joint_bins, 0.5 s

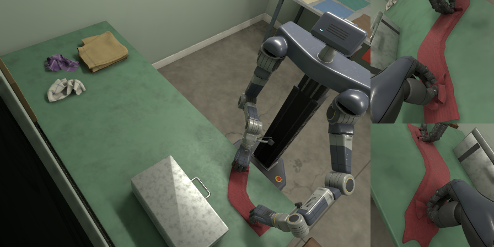R joints -14 12 -26 101 0 -74 8, 419 50 819, 1 0 -100, 84 55 1, 0, tips 16 46 121, 21 58 125, 4 56 124, -13 53 122, -28 54 109. L joints 46 58 -63 52 86 -84 -86, 545 279 821, 0 0 -100, -14 99 0, 0, tips 16 -43 122, 20 -59 126, 4 -57 125, -13 -52 121, -27 -54 109. Torso joints 573. Base. Camera 1137 279 2041, -43 -41 -80, -77 63 10

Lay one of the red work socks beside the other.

129 124 128 132 127 128 127 45 126 103 136 128 142 132 127 138 131 128 136 128 128 136 128 130 128 129 127 128 127 125 54 125 155 137 129 112 133 128 116 130 128 119 128 128 118 128 128 128 128 128
